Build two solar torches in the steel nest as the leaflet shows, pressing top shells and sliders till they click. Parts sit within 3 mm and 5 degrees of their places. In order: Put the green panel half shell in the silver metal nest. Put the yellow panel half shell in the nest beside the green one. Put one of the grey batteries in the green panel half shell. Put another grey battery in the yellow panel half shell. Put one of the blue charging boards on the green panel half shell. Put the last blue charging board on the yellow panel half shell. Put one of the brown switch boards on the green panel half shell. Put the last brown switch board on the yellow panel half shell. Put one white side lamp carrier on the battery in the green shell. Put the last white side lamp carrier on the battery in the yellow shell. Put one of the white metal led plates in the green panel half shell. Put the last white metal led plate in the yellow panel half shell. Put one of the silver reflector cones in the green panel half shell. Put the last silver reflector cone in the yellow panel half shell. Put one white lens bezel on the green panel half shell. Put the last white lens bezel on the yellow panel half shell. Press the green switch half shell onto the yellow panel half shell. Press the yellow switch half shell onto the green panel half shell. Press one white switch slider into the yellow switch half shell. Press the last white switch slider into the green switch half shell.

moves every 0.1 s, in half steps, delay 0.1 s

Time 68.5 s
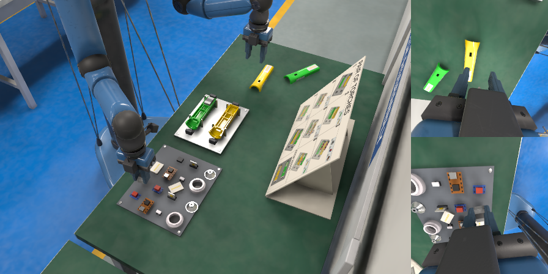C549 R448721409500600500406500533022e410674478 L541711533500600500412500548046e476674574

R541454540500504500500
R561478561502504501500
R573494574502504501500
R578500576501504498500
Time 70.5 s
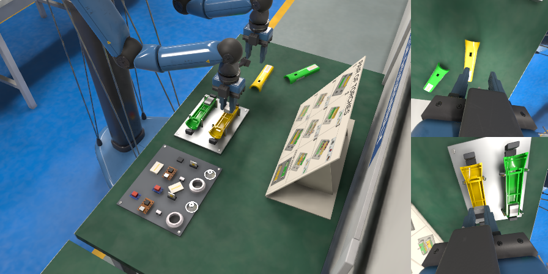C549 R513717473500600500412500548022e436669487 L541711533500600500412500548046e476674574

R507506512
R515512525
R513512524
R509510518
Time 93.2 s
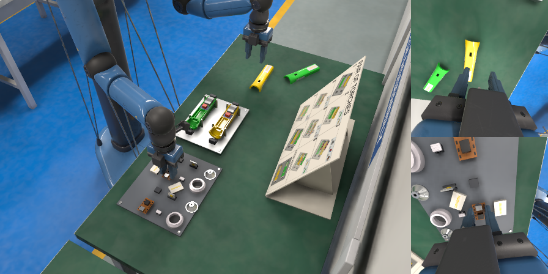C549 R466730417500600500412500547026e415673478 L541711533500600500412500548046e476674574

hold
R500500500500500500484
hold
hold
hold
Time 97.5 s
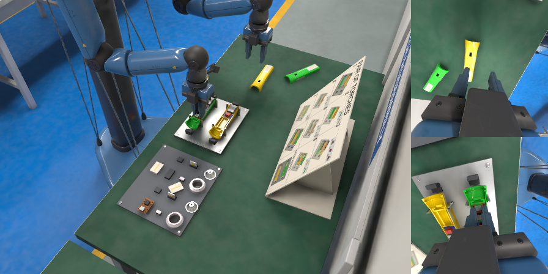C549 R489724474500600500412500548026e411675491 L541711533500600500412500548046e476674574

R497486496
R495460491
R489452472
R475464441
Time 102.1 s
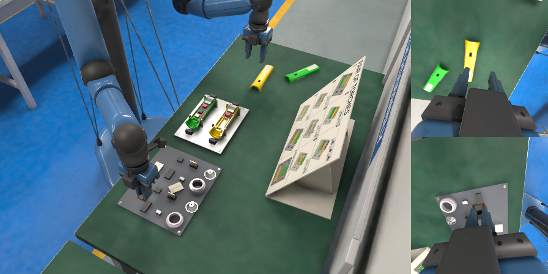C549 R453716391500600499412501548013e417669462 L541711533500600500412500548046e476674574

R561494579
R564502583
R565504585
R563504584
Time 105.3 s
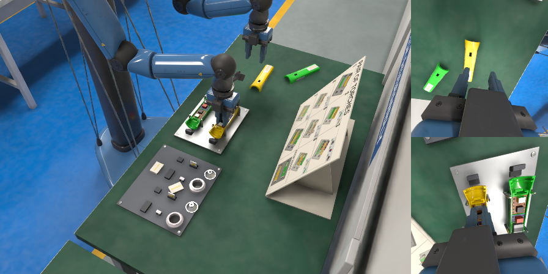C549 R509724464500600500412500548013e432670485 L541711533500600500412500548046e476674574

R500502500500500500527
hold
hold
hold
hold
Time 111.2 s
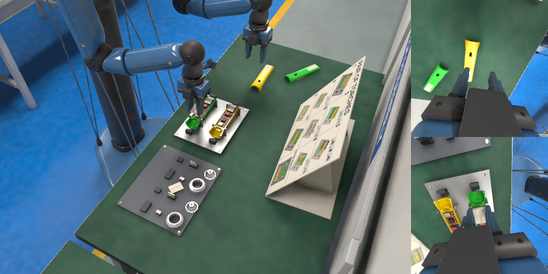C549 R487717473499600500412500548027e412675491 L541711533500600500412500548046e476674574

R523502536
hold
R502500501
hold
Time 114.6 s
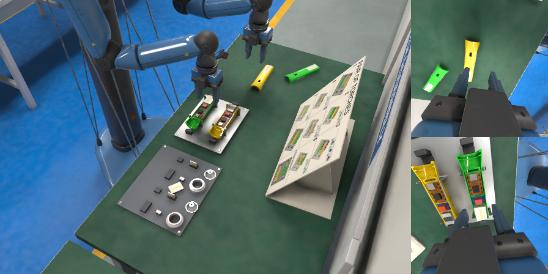C549 R496719487500600500412500547055e418674492 L541711533500600500412500548046e476674574

R476482417500484500500
R473494405500482500500
R472502402500480500500
R474502403499480502500
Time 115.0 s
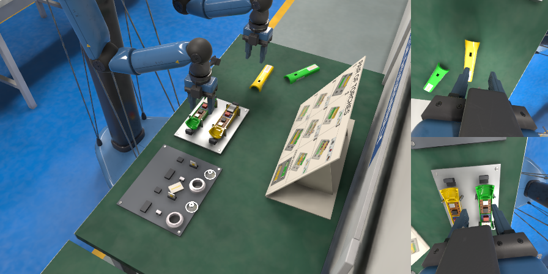C549 R490716466501600500406500534055e416674489 L541711533500600500412500548046e476674574

R474502403499482502500
R472504402497482501500
R472504402498480499500
R474502403498480499500
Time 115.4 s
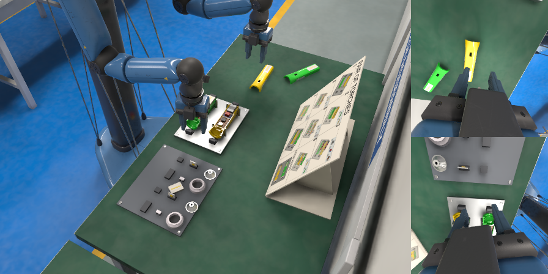C549 R485716447500600500402500522055e416674486 L541711533500600500412500548046e476674574

R474502403499480502500
R473502400499480502500
R473502400498482499500
R474502403498482499500
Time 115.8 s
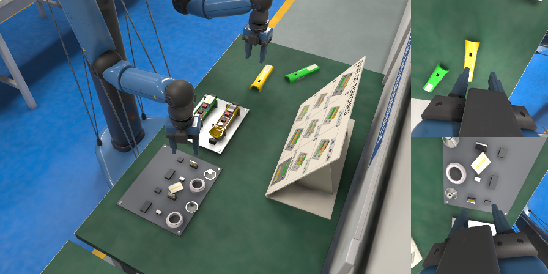C549 R478717422500600500400500505055e420672476 L541711533500600500412500548046e476674574

R475506405497482501500
R476516413497482501500
R481526435500486500500
R492538467500494500500
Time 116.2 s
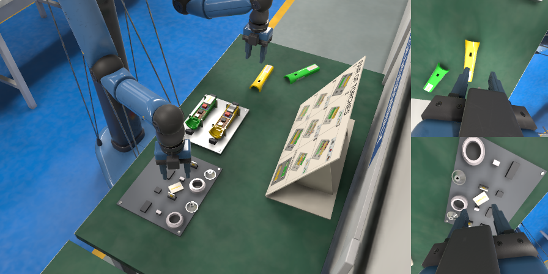C549 R473720405500600500400500493055e423669468 L541711533500600500412500548046e476674574

R498534490
hold
R500502500
hold
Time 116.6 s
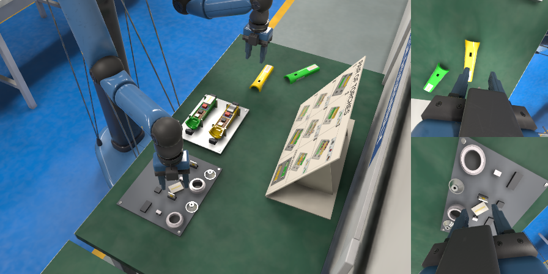C549 R472725402500600500400500491055e423669465 L541711533500600500412500548046e476674574

hold
R500518509
R499536515
R499538511
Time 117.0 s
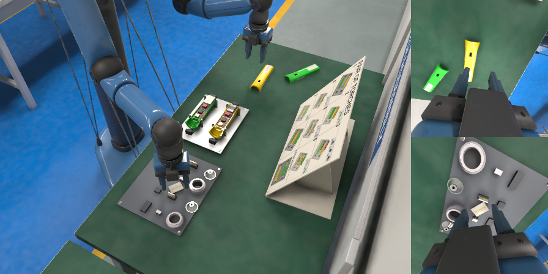C549 R472729404500600500400500491055e423669467 L541711533500600500412500548046e476674574

R498528504
R499514502
hold
hold
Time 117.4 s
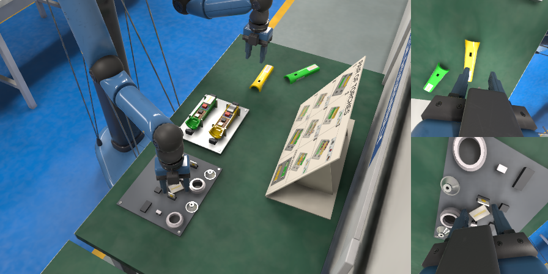C549 R472733404500600500400500491055e423669467 L541711533500600500412500548046e476674574

hold
R500500500500498500486
hold
R500500500500500500500
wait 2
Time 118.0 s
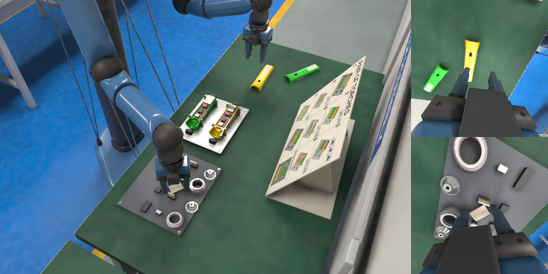C549 R472733404500600500400500491055e423669467 L541711533500600500412500548046e476674574

hold
hold
hold
R497486501
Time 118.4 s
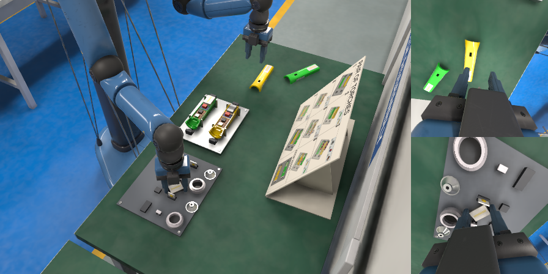C549 R472733404500600500400500491046e423669467 L541711533500600500412500548046e476674574

R497466501500500500494
R482460509500492500500
R453470524500480500500
R430484535500472500500
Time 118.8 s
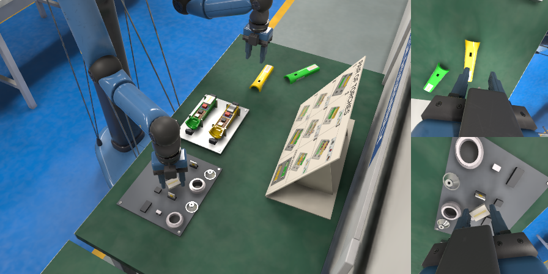C549 R467726407500600500401500484046e419671471 L541711533500600500412500548046e476674574

R418494540500468500500
R429510536502472501500
R450526525501480503500
R473534514499488502500
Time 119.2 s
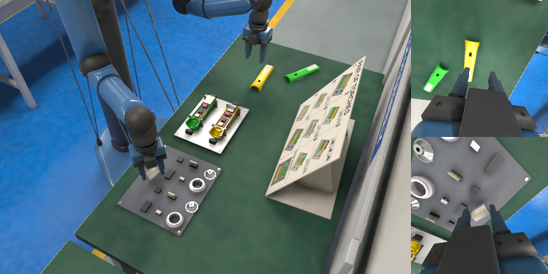C549 R453727414501600500406501465046e411674480 L541711533500600500412500548046e476674574

R490534506
R497524501
hold
R500500500
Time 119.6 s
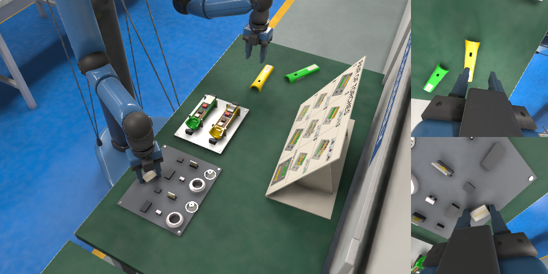C549 R451733415500600500408500462046e409675483 L541711533500600500412500548046e476674574

hold
hold
R500500500500500500510
hold
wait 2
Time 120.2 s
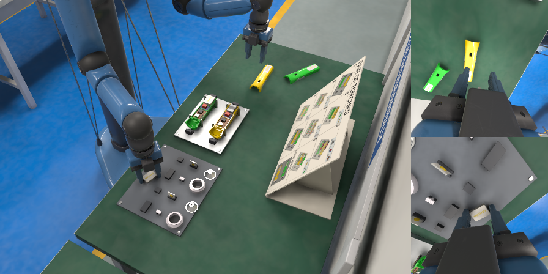C549 R451733415500600500407500462046e409675483 L541711533500600500412500548046e476674574

hold
hold
R500486500
R500464500
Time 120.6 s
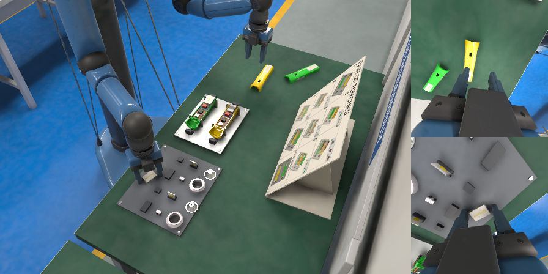C549 R451732415500600500407500462056e409675483 L541711533500600500412500548046e476674574

R499456497500512500500
R497468496500534500500
R495484496500548500500
R495494496500554500500
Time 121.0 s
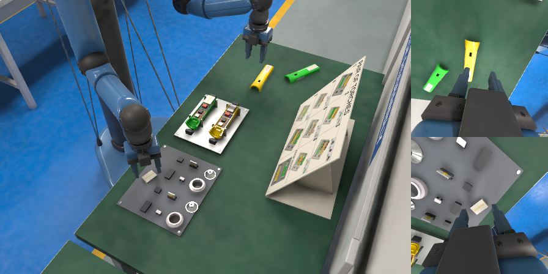C549 R451725414500600499401500483056e409675482 L541711533500600500412500548046e476674574

R495498496500558500500
R494500495500558500500
R494500495500558500500
R495500496501558498500
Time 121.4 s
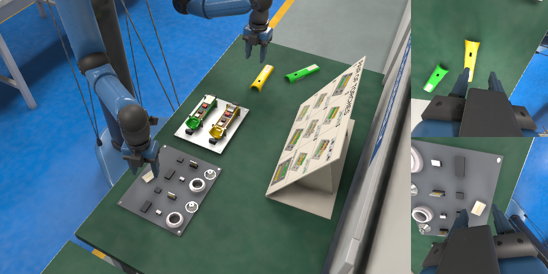C549 R449725413500600500402500522056e409675482 L541711533500600500412500548046e476674574

R495500496501556498500
R495500496500554500500
R495498496500548500500
R497498496500538500500
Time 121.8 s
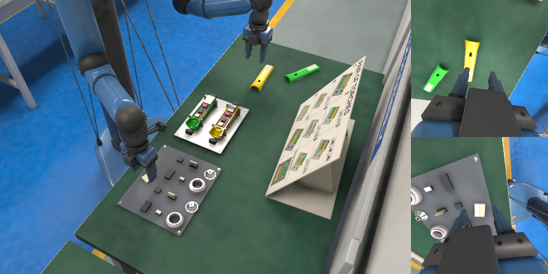C549 R448725412500600500423500564056e409675481 L541711533500600500412500548046e476674574

R499500497500522500500
R498500499500508500500
hold
hold
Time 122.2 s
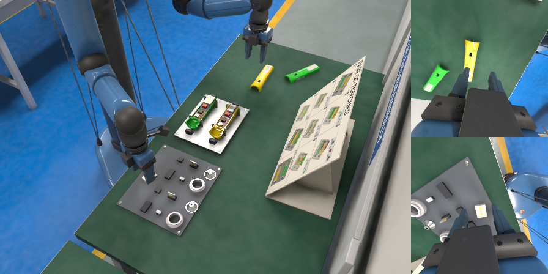C549 R448725412500600500430500571056e409675481 L541711533500600500412500548046e476674574

hold
R505518507500500500484
R510538512
R507538508
R501528503
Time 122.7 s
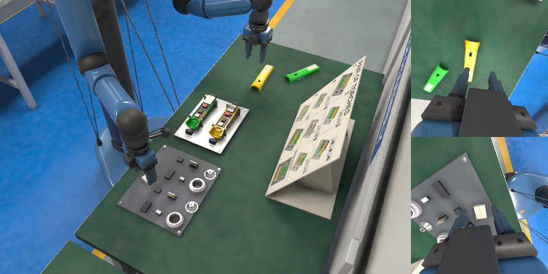C549 R449730413500600500430500571044e409675482 L541711533500600500412500548046e476674574

R499514502
R500504500500502500500
hold
hold
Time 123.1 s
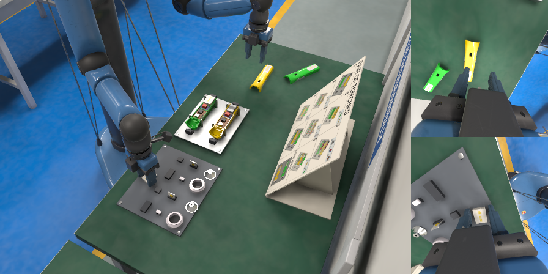C549 R449733413500600500431500572040e409675482 L541711533500600500412500548046e476674574

hold
hold
R500500500500500500482
hold
hold
R500498500
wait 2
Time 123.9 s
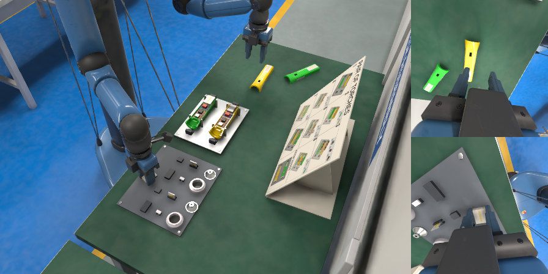C549 R450733413500600500431500572027e409675482 L541711533500600500412500548046e476674574

R500486500
R500462500500500500493
R501442503
R503434504500498500504
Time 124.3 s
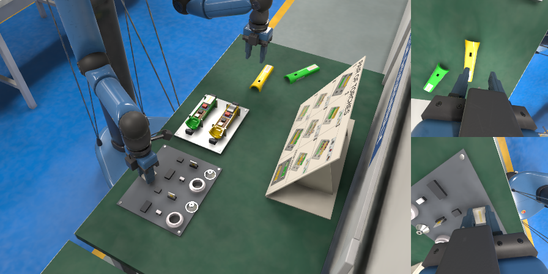C549 R450727413500600500431500572027e409675482 L541711533500600500412500548046e476674574

R515440514
R537452534500494500500
R559470553500492500500
R572490566502490501500
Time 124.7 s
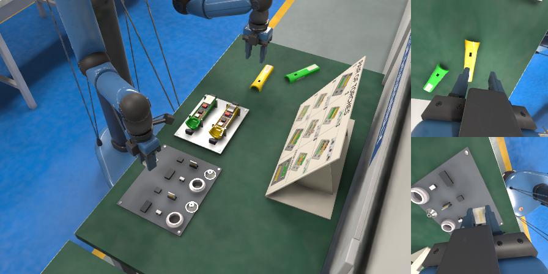C549 R455715419500600499428501570027e410675483 L541711533500600500412500548046e476674574

R576502573502488501500
R578504574501490498500
R578504572501490498500
R578504572501488498500
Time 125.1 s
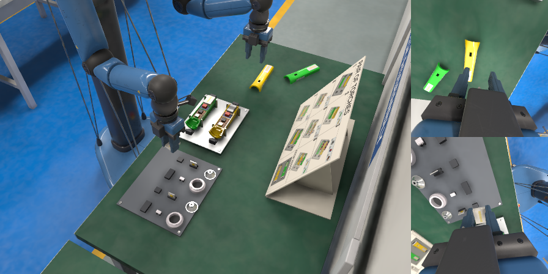C549 R470715433500600499424500565027e412675484 L541711533500600500412500548046e476674574

R578504572501488498500
R578506574500490500500
R578504572500490500500
R578504572501488498500
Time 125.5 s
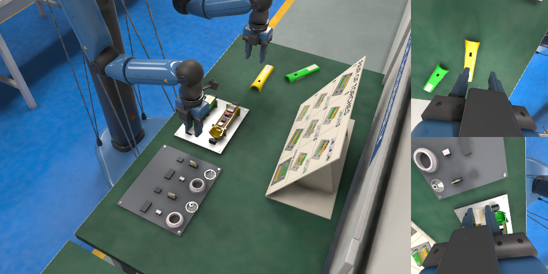C549 R490716451499600499418500557027e421673485 L541711533500600500412500548046e476674574

R578504572501488498500
R575504570503490499500
R566502561503492499500
R550502547501494498500
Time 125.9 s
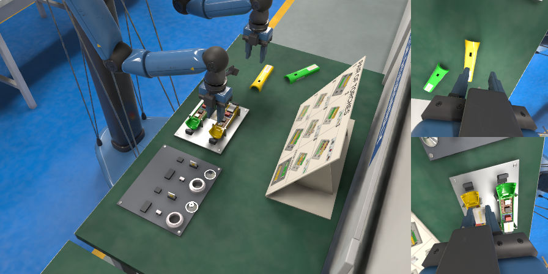C549 R505717464499600499414500551027e429671486 L541711533500600500412500548046e476674574

R531500528500496500500
R513500511
hold
hold
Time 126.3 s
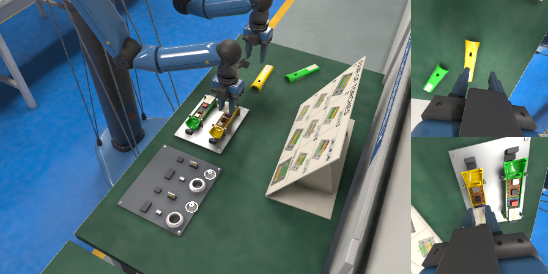C549 R513717471499600500412500548027e435669487 L541711533500600500412500548046e476674574

hold
hold
R506508519501500489500
R513518533503500481500
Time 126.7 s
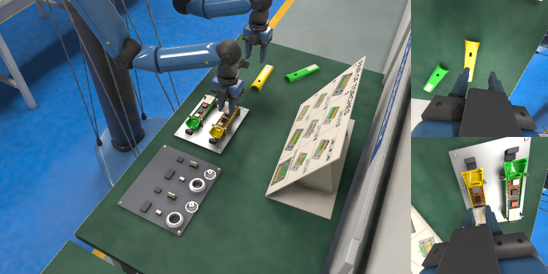C549 R513718472501600500412501548027e434670487 L541711533500600500412500548046e476674574

R513520533501498485500
R510516525500498491500
R507512512
R505510504
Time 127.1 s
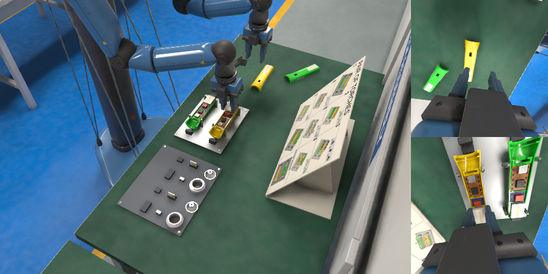C549 R515721478510599500412509547027e431671489 L541711533500600500412500548046e476674574

R504504502
R505500503
R504500502500500504500
R502500501499500511500
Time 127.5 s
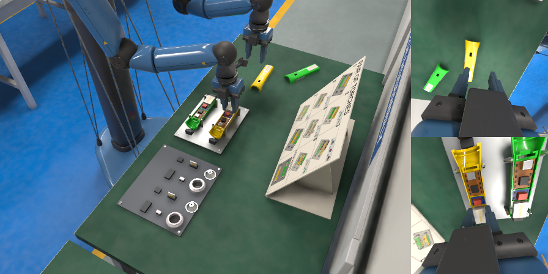C549 R516723478510599501412509547027e431671489 L541711533500600500412500548046e476674574

R501500498498500513500
R500502500499502511500
R500504500500502509500
R496506498
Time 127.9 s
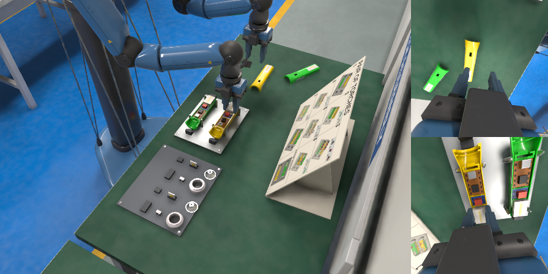C549 R517723478501600500412501548027e437668489 L541711533500600500412500548046e476674574

R499504497
R498502499
hold
hold
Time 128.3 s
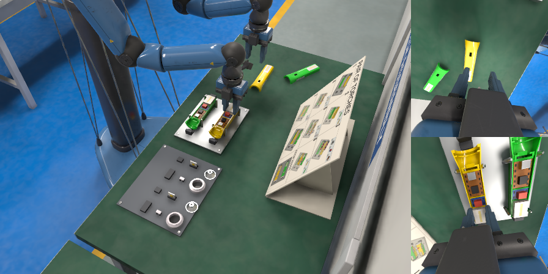C549 R516724478500600500412500548027e437668489 L541711533500600500412500548046e476674574

R500500500500500500510
R500500500500500500509
hold
hold
hold
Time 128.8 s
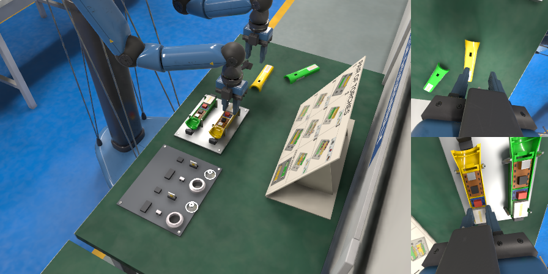C549 R516724478500600500412500548035e437668489 L541711533500600500412500548046e476674574

hold
R500494500500498500500
R496470494500494500500
R492450485500486500500
R479458461500468500500
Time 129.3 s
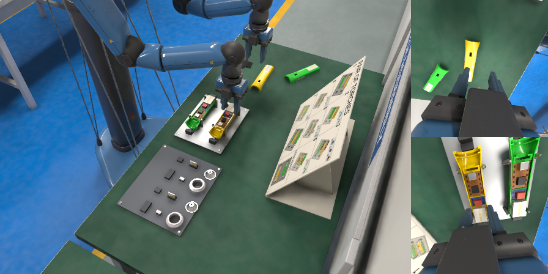C549 R516721478500600500411500546036e437669489 L541711533500600500412500548046e476674574

R465478439500450500500
R460494427499440502500
R459502424499438502500
R459504424500436500500
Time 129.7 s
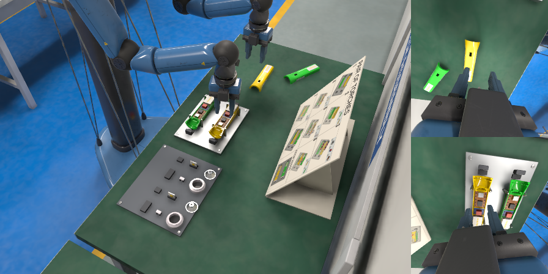C549 R508715464500600500400500507036e432670484 L541711533500600500412500548046e476674574

R458504426500436500500
R460502427498436499500
R460502427498436499500
R459504424499438502500
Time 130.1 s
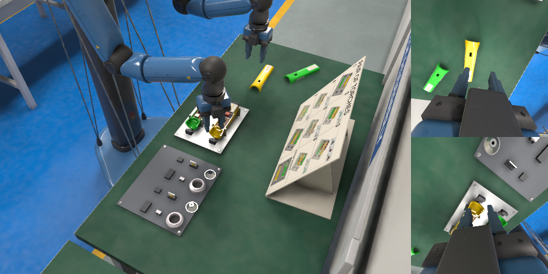C549 R499716447501600500409501460036e427671480 L541711533500600500412500548046e476674574

R459504424499438502500
R462504428498438499500
R464506433498440499500
R471518450499456502500
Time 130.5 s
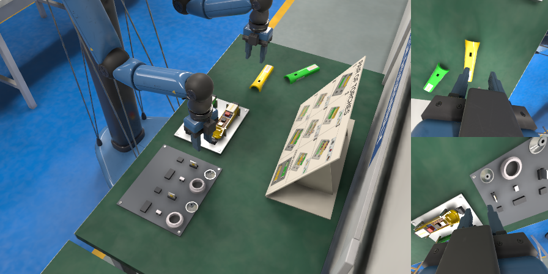C549 R491717432501600500433501426036e426671477 L541711533500600500412500548046e476674574

R482526469499472502500
R492518485
R498506495498496499500
hold
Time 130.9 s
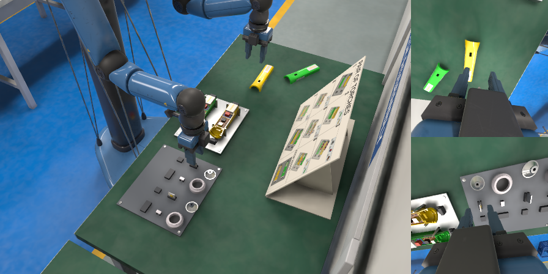C549 R487722424500600500452500412036e425671475 L541711533500600500412500548046e476674574

hold
R493514505500502500478
R488530507
R490532506
